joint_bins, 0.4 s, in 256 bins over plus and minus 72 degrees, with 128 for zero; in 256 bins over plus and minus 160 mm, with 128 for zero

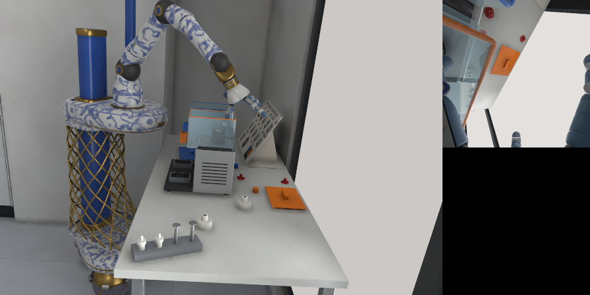R joints 6 34 -1 93 42 30 -66, 681 10 1026, 50 27 -82, 74 37 57, 142, tips 0 -105 130, 95 55 129, -96 56 128. Torso joints 581. Base. Camera 1161 -1250 1349, -41 86 -32, 89 45 9

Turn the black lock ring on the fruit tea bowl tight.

135 127 130 130 129 130 121 255 128 125 126 128 128 128 128 128 128 128 128 128 128
